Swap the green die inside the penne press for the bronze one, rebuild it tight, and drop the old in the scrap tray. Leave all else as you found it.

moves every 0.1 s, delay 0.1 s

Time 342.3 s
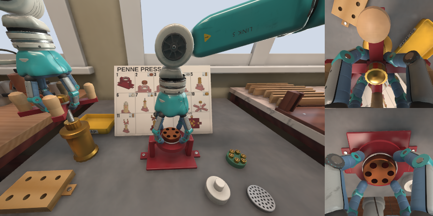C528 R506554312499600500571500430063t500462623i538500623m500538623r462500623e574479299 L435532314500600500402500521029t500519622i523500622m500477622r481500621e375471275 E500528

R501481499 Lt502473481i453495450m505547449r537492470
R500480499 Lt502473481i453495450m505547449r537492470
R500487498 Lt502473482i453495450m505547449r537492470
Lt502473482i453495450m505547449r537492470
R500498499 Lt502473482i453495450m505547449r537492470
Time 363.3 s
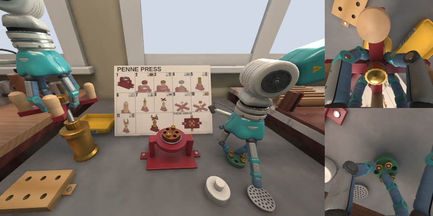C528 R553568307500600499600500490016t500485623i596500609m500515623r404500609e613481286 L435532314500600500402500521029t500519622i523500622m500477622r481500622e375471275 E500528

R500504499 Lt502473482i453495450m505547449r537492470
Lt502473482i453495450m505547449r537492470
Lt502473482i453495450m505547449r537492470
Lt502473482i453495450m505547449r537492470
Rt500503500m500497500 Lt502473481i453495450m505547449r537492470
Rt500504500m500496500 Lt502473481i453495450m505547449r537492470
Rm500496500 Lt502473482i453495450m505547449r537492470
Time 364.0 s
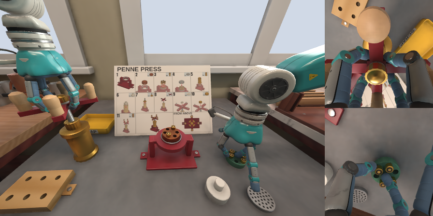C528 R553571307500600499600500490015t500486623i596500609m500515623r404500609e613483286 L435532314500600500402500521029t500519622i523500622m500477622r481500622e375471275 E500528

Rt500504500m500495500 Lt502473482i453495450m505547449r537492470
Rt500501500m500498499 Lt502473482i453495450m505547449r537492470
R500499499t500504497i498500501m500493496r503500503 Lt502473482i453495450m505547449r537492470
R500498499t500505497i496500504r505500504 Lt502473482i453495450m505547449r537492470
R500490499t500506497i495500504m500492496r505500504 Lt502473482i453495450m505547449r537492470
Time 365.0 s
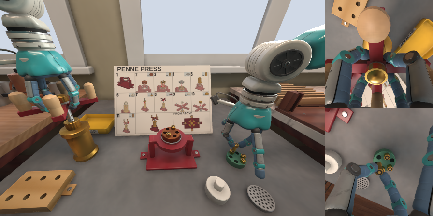C528 R553557307500600500600500490009t500489623i589500615m500511623r412500615e615475285 L435532314500600500402500521029t500519622i523500622m500477622r481500622e375471275 E500528

R467465503500496500500 Lt502473482i453495450m505547449r537492470
R455478503500496500500i498500501r499500499 Lt502473482i453495450m505547449r537492470
R449489504500496500500 Lt502473482i453495450m505547449r537492470
R448495504500495500500 Lt502473482i453495450m505547449r537492470
R447498504500495500500i498500501 Lt502473481i453495450m505547449r537492470
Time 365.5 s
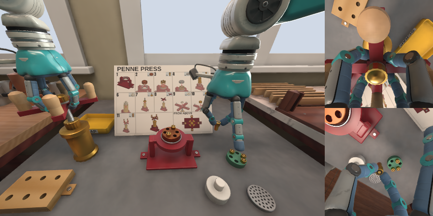C528 R533542309500600499600500497009t500489623i584500618m500511623r414500617e600468293 L435532314500600500402500521029t500519622i523500622m500477622r481500622e375470275 E500528

R448499504501496500500 Lt502473481i453495450m505547449r537492470
R451499504 Lt502473482i453495450m505547449r537492470
R456500503500499500500 Lt502473482i453495450m505547449r537492470
R471505501 Lt502473482i453495450m505547449r537492470
R486511500 Lt502473482i453495450m505547449r537492470
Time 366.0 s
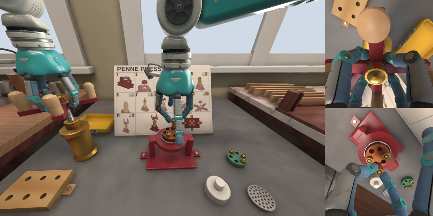C528 R506542312500600499600500503009t500489623i582500619m500511623r416500618e574471299 L435532314500600500402500521029t500519622i523500622m500477622r481500622e375470275 E500528

R496508500 Lt502473481i453495450m505547449r537492470
R499502499 Lt502473482i453495450m505547449r537492470
Lt502473482i453495450m505547449r537492470
R501498499501500500500 Lt502473482i453495450m505547449r537492470
R501498499 Lt502473482i453495450m505547449r537492470
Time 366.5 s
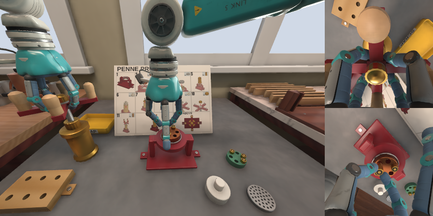C528 R502545312500600499600500503009t500489623i582500619m500511623r416500618e570474299 L435532314500600500402500521029t500519622i523500622m500477622r481500622e375470275 E500528

Lt502473482i453495450m505547449r537492470
Lt502473482i453495450m505547449r537492470
R501499498 Lt502473481i453495450m505547449r537492470
R501500497 Lt502473481i453495450m505547449r537492470
R501501497 Lt502473482i453495450m505547449r537492470
R501502498 Lt502473482i453495450m505547449r537492470
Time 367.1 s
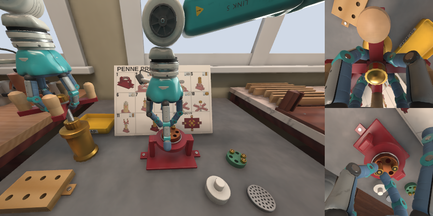C528 R502546312500600500600500503009t500489623i582500619m500511623r416500618e570474299 L435532314500600500402500521029t500519622i523500622m500477622r481500622e375470275 E500528

R501503499 Lt502473482i453495450m505547449r537492470
R500504499 Lt502473482i453495450m505547449r537492470
R500503499 Lt502473482i453495450m505547449r537492470
R500503499 Lt502473482i453495450m505547449r537492470
R500503499 Lt502473482i453495450m505547449r537492470
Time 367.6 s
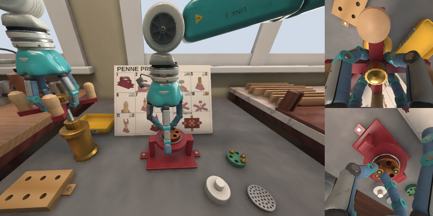C528 R502548312500600500600500503009t500489623i582500619m500511623r416500618e570475299 L435532314500600500402500521029t500519622i523500622m500477622r481500622e375470275 E500528

R500503499 Lt502473482i453495450m505547449r537492470
R500503499 Lt502473482i453495450m505547449r537492470
R500503499 Lt502473482i453495450m505547449r537492470
Lt502473482i453495450m505547449r537492470
Lt502473482i453495450m505547449r537492470
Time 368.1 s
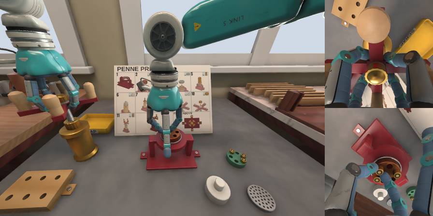C528 R502551312500600500600500503009t500489623i582500619m500511623r415500618e569477299 L435532314500600500402500521029t500519622i523500622m500477622r481500622e375470275 E500528

Lt502473482i453495450m505547449r537492470
Lt502473482i453495450m505547449r537492470
Rt500504498i499500500m500495498r498500498 Lt502473481i453495450m505547449r537492470
Rt500501499m500498499r499500499 Lt502473481i453495450m505547449r537492470
Rt500499500i501500500m500501500r499500500 Lt502473482i453495450m505547449r537492470
Rt500498500i501500500m500502500 Lt502473482i453495450m505547449r537492470
Rt500498500 Lt502473482i453495450m505547449r537492470
Lt502473482i453495450m505547449r537492470
R501497499i501500499r499500499 Lt502473482i453495450m505547449r537492470
R503489498t500499500i508500495m500501500r494500495 Lt502473482i453495450m505547449r537492470
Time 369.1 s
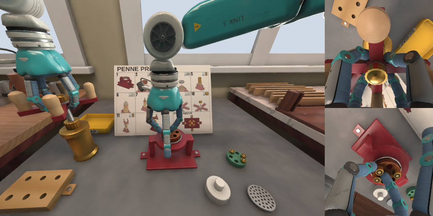C528 R502551312500600500600500503014t500487623i582500619m500514623r415500618e569477299 L435532314500600500402500521029t500519622i523500622m500477622r481500622e375470275 E500528

R507482498i510500493r491500493 Lt502473481i453495450m505547449r537492470
R523486497500501500500i510500493r491500493 Lt502473481i453495450m505547449r537492470
R540494495500502500500i504500496r494500495e537490497 Lt502473482i453495450m505547449r537492470
R549499494500503500500i506500495r496500497 Lt502473482i453495450m505547449r537492470
R551499494500504500500 Lt502473482i453495450m505547449r537492470
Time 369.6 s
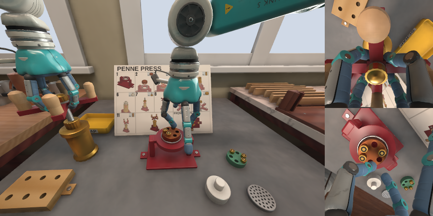C528 R515545311500600500600500501015t500486623i592500612m500514623r406500610e580472299 L435532314500600500402500521029t500519622i523500622m500477622r481500621e375470275 E500528

R551499494499504500500 Lt502473482i453495450m505547449r537492470
R551499494499504500500 Lt502473482i453495450m505547449r537492470
R551499494500505500500 Lt502473482i453495450m505547449r537492470
R550500494500504500500 Lt502473482i453495450m505547449r537492470
R548507494500503500500 Lt502473481i453495450m505547449r537492470
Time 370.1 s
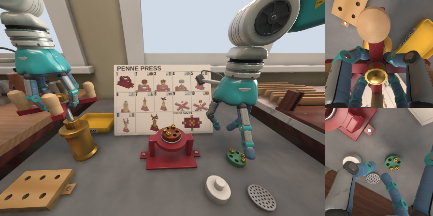C528 R541545308500600500600500493015t500486623i596500608m500514623r404500609e606469290 L435531314500600500402500521029t500519622i523500622m500477622r481500622e375470275 E500528

R544517495500502500500 Lt502473482i453495450m505547449r537492470
R533529496e518510486 Lt502473482i453495450m505547449r537492470
R521537497 Lt502473482i453495450m505547449r537492470
R510535498 Lt502473482i453495450m505547449r537492470
R503527498 Lt502473481i453495450m505547449r537492470
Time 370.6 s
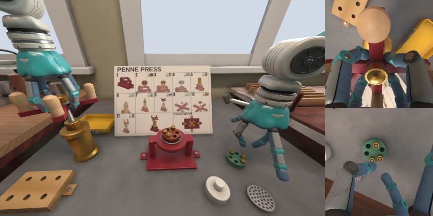C528 R561559306500600500600500490015t500486623i596500608m500514623r404500609e620474281 L435532315500600500402500521029t500519622i523500622m500477622r481500622e375471275 E500528

R500514499 Lt502473481i453495450m505547449r537492470
Lt502473482i453495450m505547449r537492470
Lt502473482i453495450m505547449r537492470
Lt502473482i453495450m505547449r537492470
Lt502473481i453495450m505547449r537492470
Lt502473481i453495450m505547449r537492470
R500500500 Lt502473482i453495450m505547449r537492470
R501505500 Lt502473482i453495450m505547449r537492470
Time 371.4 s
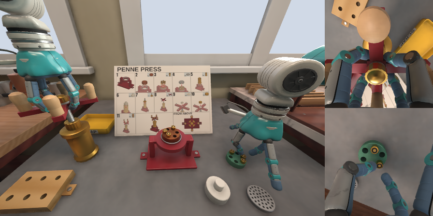C528 R562567306500600500600500490015t500486623i596500608m500514623r404500609e620478281 L435532314500600500402500521029t500519622i523500622m500477622r481500622e375471275 E500528

R501508500 Lt502473482i453495450m505547449r537492470
R500508500 Lt502473481i453495450m505547449r537492470
R500506500 Lt502473481i453495450m505547449r537492470
Lt502473482i453495450m505547449r537492470
Lt502473482i453495450m505547449r537492470
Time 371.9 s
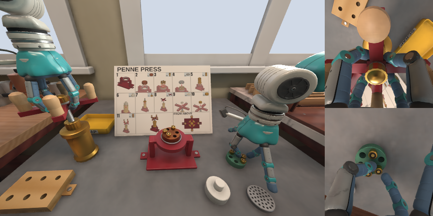C528 R562571306500600500600500490015t500486623i596500608m500514623r404500609e619481281 L435532314500600500402500521029t500519622i523500622m500477622r481500622e375471275 E500528

Lt502473482i453495450m505547449r537492470
Lt502473481i453495450m505547449r537492470
Rt500504500m500495500 Lt502473481i453495450m505547449r537492470
Lt502473482i453495450m505547449r537492470
Rt500504500m500495500 Lt502473482i453495450m505547449r537492470
Rt500501500m500498499 Lt502473482i453495450m505547449r537492470
Rt500504498i498500501m500493496r501500501 Lt502473481i453495450m505547449r537492470
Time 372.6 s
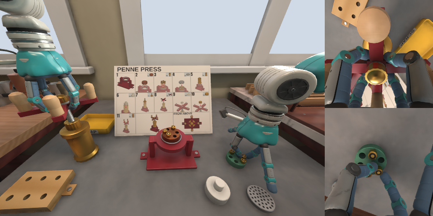C528 R562571306500600500600500490010t500488624i596500608m500512624r404500609e619481281 L435532314500600500402500521029t500519622i523500622m500477622r481500622e375471275 E500528

Rt500505497i495500504m500492495r504500503 Lt502473481i453495450m505547449r537492470
R500494499t500506497i495500504m500491496r506500505 Lt502473482i453495450m505547449r537492470
R500485498i495500504r505500504 Lt502473482i453495450m505547449r537492470
R500473499i495500504r505500504 Lt502473482i453495450m505547449r537492470
R500462499i495500504r505500504 Lt502473481i453495450m505547449r537492470
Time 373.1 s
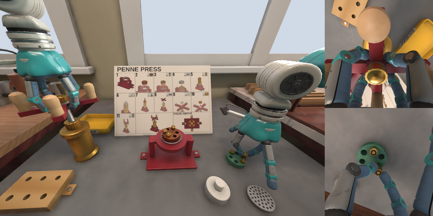C528 R562567306500600500600500490009t500489623i591500613m500511623r409500613e619479281 L435532314500600500402500521029t500519622i523500622m500477622r481500622e375471275 E500528

R495455499i494500504 Lt502473481i453495450m505547449r537492470
R487452500500499500500e496473504 Lt502473482i453495450m505547449r537492470
R475459502500497500500r500500499e485478512 Lt502473482i453495450m505547449r537492470e500498501
R461470504500496500500i497500501 Lt502473482i453495450m505547449r537492470
R452483504500495500500 Lt502473481i453495450m505547449r537492470
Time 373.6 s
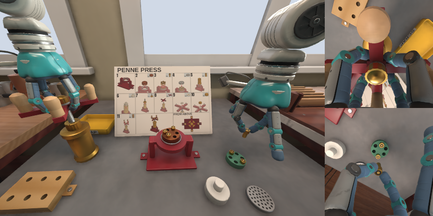C528 R554545307500600500600500493009t500489623i584500618m500511623r414500617e618467282 L435533315500600500402500521029t500519622i523500622m500477622r481500621e375471275 E500528

R449493505500495500500i498500501 Lt502473482i453495450m505547449r537492470
R448498505500495500500 Lt502473482i453495450m505547449r537492470
R448498505500495500500 Lt502473482i453495450m505547449r537492470
R449498505 Lt502473481i453495450m505547449r537492470
R452499505501499500500 Lt502473481i453495450m505547449r537492470
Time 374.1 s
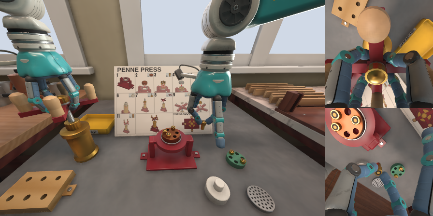C528 R525542311500600499600500502009t500489623i582500619m500511623r416500618e595469295 L435533314500600500402500521029t500519622i523500622m500477622r481500622e375471275 E500528

R463503503e462504508 Lt502473482i453495450m505547449r537492470
R480509501e477506504 Lt502473482i453495450m505547449r537492470
R492510500e492505501 Lt502473482i453495450m505547449r537492470
Re498504500 Lt502473481i453495450m505547449r537492470
R500500499 Lt502473481i453495450m505547449r537492470
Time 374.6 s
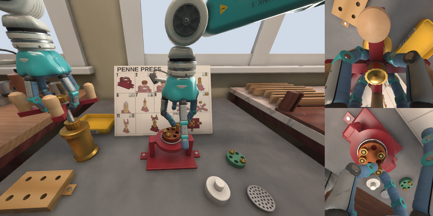C528 R511546312500600500600500503009t500489623i581500619m500511623r416500618e578472299 L435533314500600500402500521029t500519622i523500622m500477622r481500622e375471275 E500528

Lt502473482i453495450m505547449r537492470
Lt502473482i453495450m505547449r537492470
Lt502473482i453495450m505547449r537492470
R500499499 Lt502473481i453495450m505547449r537492470
R500500499 Lt502473481i453495450m505547449r537492470
R501502499 Lt502473482i453495450m505547449r537492470
R501503499 Lt502473482i453495450m505547449r537492470
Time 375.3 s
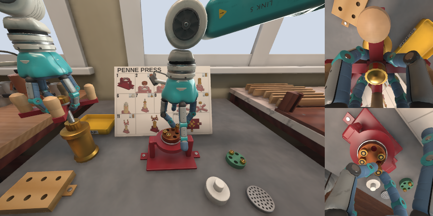C528 R511547313500600500600500503009t500489623i581500619m500511623r416500618e578473299 L435533314500600500402500521029t500519622i523500622m500477622r481500622e375471275 E500528

R500503499 Lt502473482i453495450m505547449r537492470
R500503499 Lt502473481i453495450m505547449r537492470
R500503499 Lt502473481i453495450m505547449r537492470
R500503499 Lt502473482i453495450m505547449r537492470
R500503499 Lt502473482i453495450m505547449r537492470
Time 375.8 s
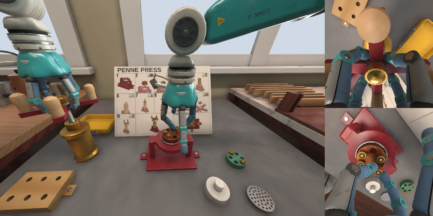C528 R511549313500600500600500503009t500489623i581500619m500511623r416500618e578474299 L435533314500600500402500521029t500519622i523500622m500477622r481500622e375471275 E500528

R500503499 Lt502473482i453495450m505547449r537492470
R500503499 Lt502473481i453495450m505547449r537492470
Lt502473481i453495450m505547449r537492470
R500500498 Lt502473482i453495450m505547449r537492470
Lt502473482i453495450m505547449r537492470
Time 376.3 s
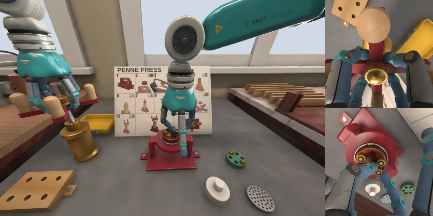C528 R511552313500600500600500503009t500489623i581500619m500511623r416500618e578476299 L435533314500600500402500521029t500519622i523500622m500477622r481500622e375471275 E500528

Lt502473482i453495450m505547449r537492470
Lt502473482i453495450m505547449r537492470
Rt500503498m500496498r498500499 Lt502473481i453495450m505547449r537492470
Rt500501500m500499500r499500500 Lt502473481i453495450m505547449r537492470
Rt500498500m500502500 Lt502473482i453495450m505547449r537492470
Rt500497500m500503500 Lt502473482i453495450m505547449r537492470
Rr501500500 Lt502473482i453495450m505547449r537492470
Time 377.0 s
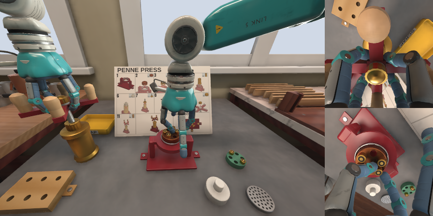C528 R511552313500600500600500503010t500488623i581500619m500512624r416500618e578476299 L435533314500600500402500521029t500519622i523500622m500477622r481500622e375471275 E500528

Rt500498500i501500499m500503500r501500500 Lt502473481i453495450m505547449r537492470
Rt500499500i508500495m500502500r493500495 Lt502473481i453495450m505547449r537492470
Ri511500493m500501500r491500494 Lt502473482i453495450m505547449r537492470
R501493499i511500493r490500493 Lt502473482i453495450m505547449r537492470
R503484499i508500494r493500494 Lt502473482i453495450m505547449r537492470
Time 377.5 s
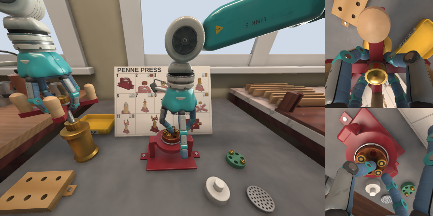C528 R511552312500600500600500503017t500485623i590500614m500515624r410500614e578476299 L435533314500600500402500521029t500519622i523500622m500477622r481500622e375471275 E500528

R513483499500507500500 Lt502473481i453495450m505547449r537492470
R529490498500519500500i502500498r497500497 Lt502473481i453495450m505547449r537492470
R542496497500531500500i502500498r498500498 Lt502473482i453495450m505547449r537492470
R548499497501540500500r498500498 Lt502473482i453495450m505547449r537492470
R549500496501544500500i503500497 Lt502473482i453495450m505547449r537492470
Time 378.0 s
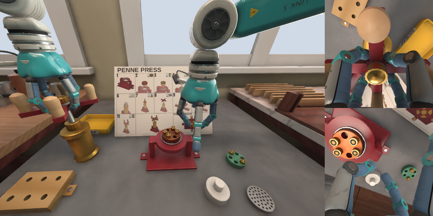C528 R523547312500600499597500476017t500485623i594500611m500515624r408500612e589472297 L435533314500600500402500521029t500519622i523500622m500477622r481500622e375471275 E500528

R549500496500546500500r496500496 Lt502473481i453495450m505547449r537492470
R548505497500543501500e538496481 Lt502473481i453495450m505547449r537492470
R544514497501537500500e534500481 Lt502473482i453495450m505547449r537492470
R535524497500526500500 Lt502473482i453495450m505547449r537492470
R524533498500512500500 Lt502473482i453495450m505547449r537492470
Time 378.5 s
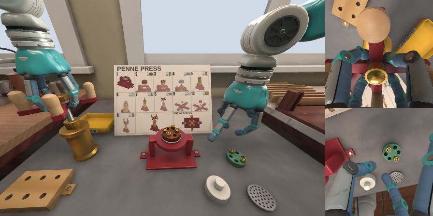C528 R549549311500600500550500413017t500485623i594500610m500515624r408500612e612469287 L435532314500600500402500521029t500519622i523500622m500477622r481500621e375470275 E500528

R513535499 Lt502473482i453495450m505547449r537492470
R505530499 Lt502473481i453495450m505547449r537492470
R501519499 Lt502473481i453495450m505547449r537492470
R500507499 Lt502473482i453495450m505547449r537492470
Lt502473482i453495450m505547449r537492470
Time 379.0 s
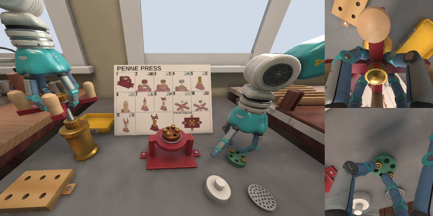C528 R556565310500600500541500409017t500485623i594500610m500515624r408500612e615479285 L435531314500600500402500521029t500519622i523500622m500477622r481500622e375470275 E500528

Lt502473482i453495450m505547449r537492470
Lt502473482i453495450m505547449r537492470
R499500499 Lt502473481i453495450m505547449r537492470
R499505499 Lt502473481i453495450m505547449r537492470
R499508499 Lt502473482i453495450m505547449r537492470
R499508499 Lt502473482i453495450m505547449r537492470
R499506499 Lt502473482i453495450m505547449r537492470
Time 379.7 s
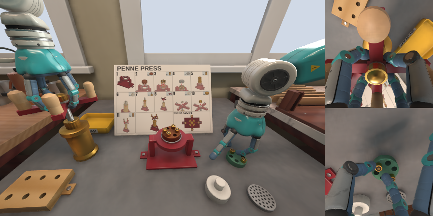C528 R556568310500600500541500409017t500485623i594500610m500515624r408500612e614481285 L435531314500600500402500521029t500519622i523500622m500477622r481500622e375470275 E500528

R500502499 Lt502473481i453495450m505547449r537492470
Lt502473481i453495450m505547449r537492470
Lt502473482i453495450m505547449r537492470
Lt502473482i453495450m505547449r537492470
Rt500505500i502500498m500494500 Lt502473482i453495450m505547449r537492470
Lt502473482i453495450m505547449r537492470
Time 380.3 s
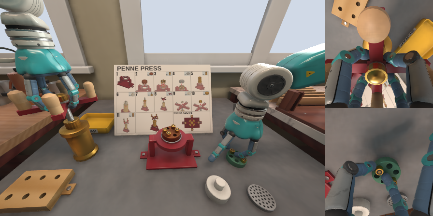C528 R556570310500600500541500409017t500485623i594500610m500515624r408500612e613482285 L435531314500600500402500521029t500519622i523500622m500477622r481500622e375470275 E500528

Rt500505500m500494500 Lt502473481i453495450m505547449r537492470
Rt500501499m500497498 Lt502473481i453495450m505547449r537492470
Rt500505497i501500499m500492495r497500498 Lt502473482i453495450m505547449r537492470
Ri498500501m500491495r500500499 Lt502473482i453495450m505547449r537492470
R500494499t500506497i497500503r502500502 Lt502473482i453495450m505547449r537492470
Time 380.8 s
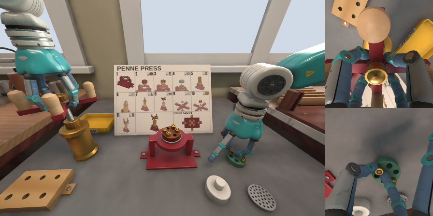C528 R556570310500600500541500409010t500488623i594500611m500511623r407500612e613482285 L435531314500600500402500521029t500519622i523500622m500477622r481500622e375470275 E500528

R500485499i497500502r505500504 Lt502473482i453495450m505547449r537492470
R500473499i498500501r505500504 Lt502473481i453495450m505547449r537492470
R500462498i498500501 Lt502473481i453495450m505547449r537492470
R495454499500499500500i495500503 Lt502473482i453495450m505547449r537492470
R486452500500498500500i494500504r502500501e494473504 Lt502473482i453495450m505547449r537492470
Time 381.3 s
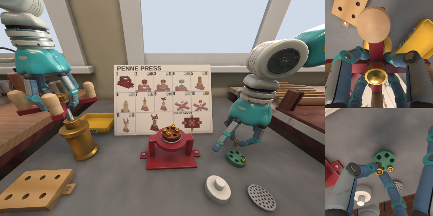C528 R555559310500600500541500409009t500489623i588500615m500511623r412500615e615476284 L435531314500600500402500521029t500519622i523500622m500477622r481500622e375470275 E500528

R474459501500497500500e483478511 Lt502473482i453495450m505547449r537492470
R461472503500496500500i496500502r502500501e471488518 Lt502473482i453495450m505547449r537492470
R453483504500495500500r503500502 Lt502473481i453495450m505547449r537492470
R449492505500495500500 Lt502473482i453495450m505547449r537492470
R447497504500495500500 Lt502473482i453495450m505547449r537492470
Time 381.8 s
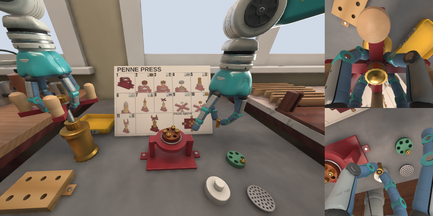C528 R539542312500600500547500412009t500489623i581500619m500511623r415500617e604468291 L435532314500600500402500521029t500519622i523500622m500477622r481500621e375471275 E500528

R448499504500495500500 Lt502473482i453495450m505547449r537492470
R449499504 Lt502473482i453495450m505547449r537492470
R452499504501499500500 Lt502473482i453495450m505547449r537492470
R463502503 Lt502473482i453495450m505547449r537492470
R479509501 Lt502473482i453495450m505547449r537492470
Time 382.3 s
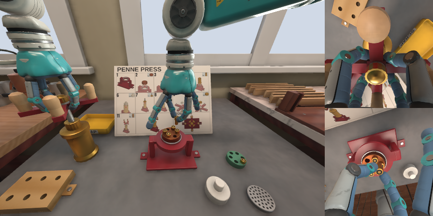C528 R508542316500600500553500415009t500489623i581500619m500511623r417500618e578471299 L435532314500600500402500521029t500519622i523500622m500477622r481500621e375470275 E500528

R492510500 Lt502473481i453495450m505547449r537492470
R498505499 Lt502473481i453495450m505547449r537492470
Lt502473482i453495450m505547449r537492470
Lt502473482i453495450m505547449r537492470
Lt502473482i453495450m505547449r537492470
Lt502473482i453495450m505547449r537492470
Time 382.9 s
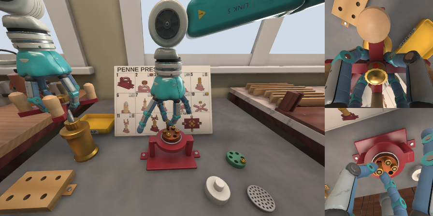C528 R504546316500600500552500415009t500489623i581500619m500511623r417500618e572474299 L435532314500600500402500521029t500519622i523500622m500477622r481500622e375470275 E500528

R500499498 Lt502473482i453495450m505547449r537492470
R500500498 Lt502473482i453495450m505547449r537492470
R500502498 Lt502473481i453495450m505547449r537492470
R500503499 Lt502473481i453495450m505547449r537492470
R500503499 Lt502473482i453495450m505547449r537492470
R500503499 Lt502473482i453495450m505547449r537492470
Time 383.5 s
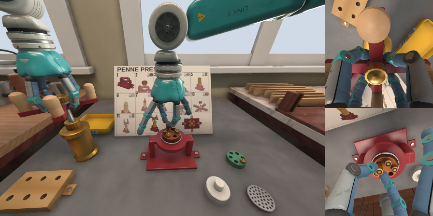C528 R504547316500600500552500415009t500489623i581500619m500511623r417500618e571474299 L435532314500600500402500521029t500519622i523500622m500477622r481500622e375470275 E500528

R500503499 Lt502473482i453495450m505547449r537492470
R500503499 Lt502473482i453495450m505547449r537492470
R500503498 Lt502473482i453495450m505547449r537492470
R500503498 Lt502473482i453495450m505547449r537492470
R500503499 Lt502473481i453495450m505547449r537492470
